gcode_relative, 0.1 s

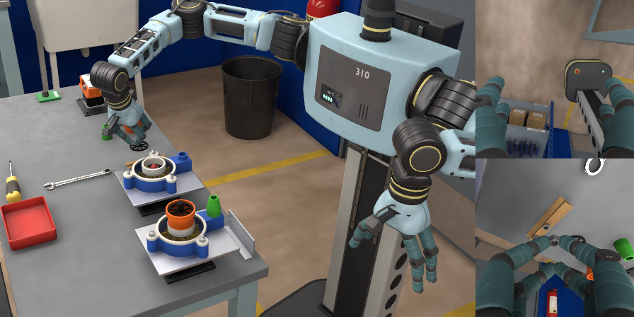R 420 -434 940, -35 -19 -92, 46 -89 0, 8, tips 18 -12 130, 19 12 131, -19 6 130, -19 -5 130. L 372 333 1046, 0 0 -100, 0 -100 0, 112, tips 19 66 131, 19 -66 131, -19 -66 131, -19 66 131. Base. Camera 1029 686 1682, -55 -64 -54, -77 64 3

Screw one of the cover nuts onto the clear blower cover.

T1 G91 G1 X-0.2 Y0.0 Z5.6 A0.1 B0.0 C8.6 S0.0
